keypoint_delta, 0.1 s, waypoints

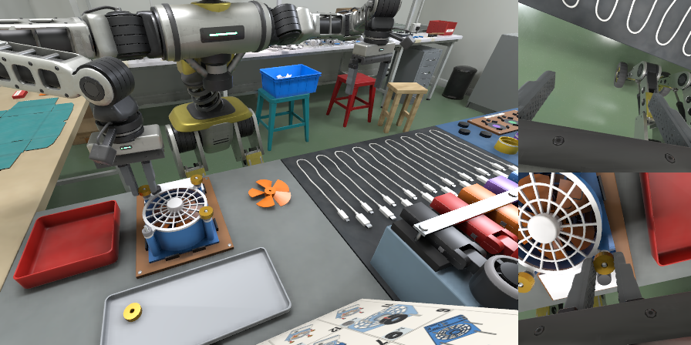R -231 328 385, -1 100 0, -95 0 -32, 22. L 319 251 763, 0 100 0, -88 0 -47, 110. Base. Camera 1223, 0 60 80, 100 0 0

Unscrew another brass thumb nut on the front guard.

R500500500473500501527501498 L500500499 B500500500
